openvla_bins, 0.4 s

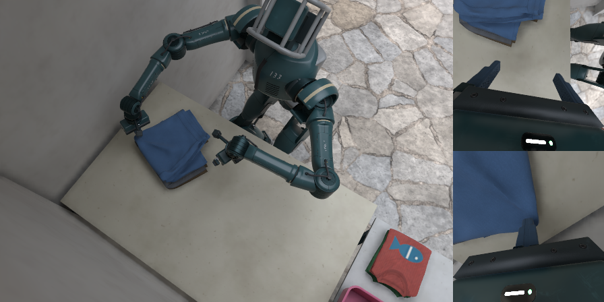R -381 -70 1564, -5 50 86, -81 49 -33, 0. L 5 13 1391, -16 13 98, 81 -55 21, 110. Base. Camera 1498, -4 -38 -92

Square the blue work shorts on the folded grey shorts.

124 133 136 128 128 128 0 128 128 128 128 128 128 255 128 128 128
